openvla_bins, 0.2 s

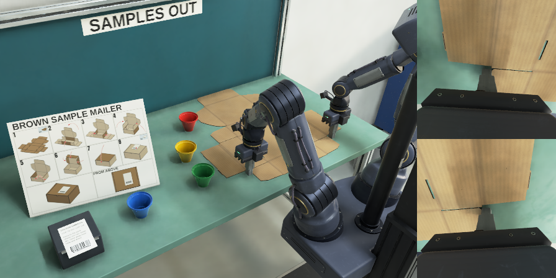R 505 -16 1587, -1 81 59, 84 -31 44, 0. L 146 116 1396, -3 81 58, 84 -30 45, 0. Base. Camera 923, 2 -81 -59

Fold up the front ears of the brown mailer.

127 128 128 128 128 128 0 128 128 128 128 128 128 0 128 128 128
